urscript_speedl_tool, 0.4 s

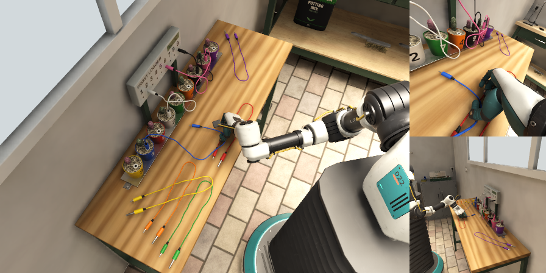R 56 1056 642, -37 93 3, 8 0 100, 21, tips 17 22 106, 17 72 108, 6 43 74, -10 40 66, -21 39 59. Base. Camera 1064, -1 86 51, 100 1 0

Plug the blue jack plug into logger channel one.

speedl(in_tool([0.003, 0.014, -0.006, 0.00, 0.00, 0.00]), a=5)
rq_move(199)
set_thumb([0.000, 0.000, 0.000])
set_index([0.000, 0.000, 0.000])
set_middle([0.000, 0.000, 0.000])
set_ring([0.000, 0.000, 0.000])
set_little([0.000, 0.000, 0.000])
set_base([0.000, 0.000, 0.000])
